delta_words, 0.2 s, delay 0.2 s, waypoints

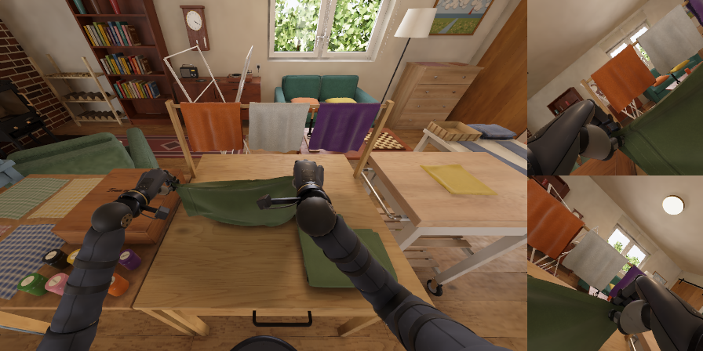R 106 367 402, 7 79 61, 9 -62 78, 0, tips 14 44 122, 22 55 127, 3 53 125, -12 47 122, -28 49 110. L -311 430 440, 7 78 62, -8 62 -78, 0, tips 17 -39 124, 22 -55 127, 2 -46 125, -12 -47 122, -27 -49 109. Base. Head 0 41. Camera 1436, 0 66 75, 100 0 0

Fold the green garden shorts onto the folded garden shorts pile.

R right 8 up 10 away 55 tipaway 3 ccw 1 tipright 1t505529484i497477489m501492496r500500500l500500500 L right 7 up 7 away 44 tipaway 4 ccw 1t503465481i496527487m502507495r500500500l500499500 B500500500
